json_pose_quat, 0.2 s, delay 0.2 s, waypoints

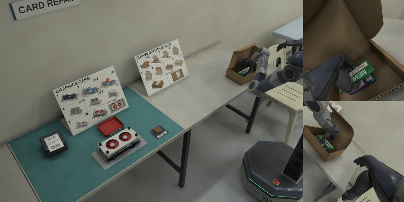R 366 -323 970, 22 6 -97, 94 26 23, 96, tips 15 -12 123, 21 106 124, 4 106 125, -13 106 122, -28 105 102. L 517 -71 853, 0 0 -100, -100 8 0, 38, tips 15 -18 124, 21 -72 125, 4 -72 125, -12 -71 122, -28 -88 110. Base. Camera -362 1643 1988, 59 -50 -63, -65 -76 0
{"right": {"position": [0.366, -0.323, 0.970], "rotation": [0.070, 0.601, 0.791, 0.090], "gripper": 0.096, "thumb": [0.015, -0.012, 0.123], "index": [0.021, 0.106, 0.124], "middle": [0.004, 0.106, 0.125], "ring": [-0.013, 0.106, 0.122], "little": [-0.028, 0.105, 0.102]}, "left": {"position": [0.517, -0.071, 0.853], "rotation": [0.002, -0.678, 0.735, -0.001], "gripper": 0.038, "thumb": [0.015, -0.018, 0.124], "index": [0.021, -0.072, 0.125], "middle": [0.004, -0.072, 0.125], "ring": [-0.012, -0.071, 0.122], "little": [-0.028, -0.088, 0.110]}, "base": [0.000, 0.000, 0.000]}

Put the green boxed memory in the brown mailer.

{"right": {"position": [0.367, -0.323, 0.969], "rotation": [0.066, 0.599, 0.794, 0.087], "index": [0.021, 0.105, 0.124], "ring": [-0.012, 0.107, 0.122], "little": [-0.028, 0.104, 0.102]}, "left": {"rotation": [0.004, -0.677, 0.736, -0.003], "gripper": 0.040, "thumb": [0.015, -0.017, 0.124], "index": [0.021, -0.073, 0.125], "middle": [0.004, -0.073, 0.125], "ring": [-0.012, -0.073, 0.122], "little": [-0.028, -0.089, 0.110]}}
